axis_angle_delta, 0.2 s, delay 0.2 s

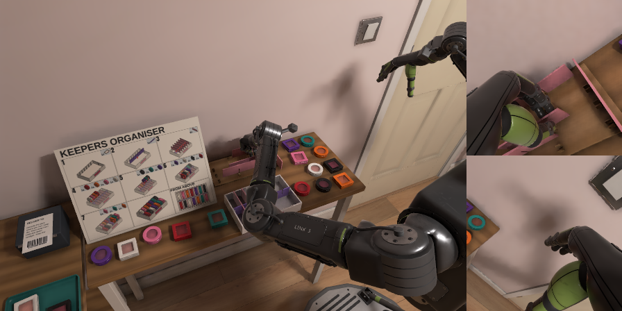R 450 -333 1077, 0 0 -100, 100 0 0, 96, tips 15 -12 123, 21 106 124, 4 106 125, -13 107 122, -28 104 102. L 638 97 824, 0 1 -100, -99 15 0, 8, tips 15 -35 124, 23 -59 125, 6 -59 125, -10 -40 66, -22 -39 60. Base. Camera -24 613 1621, 61 -39 -69, -54 -84 -1

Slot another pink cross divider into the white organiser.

right position: 0.0 0.0 0.0; rotation: -0.72 -0.69 0.09 0.1
left position: 0.0 0.0 0.0; gripper: 0.0; thumb: 0.0 -0.5 0.0; index: 0.0 0.4 0.0; middle: 0.0 0.6 0.0; ring: 0.0 0.0 -0.1; little: 0.0 0.0 0.0
base: 0.0 0.0 0.0
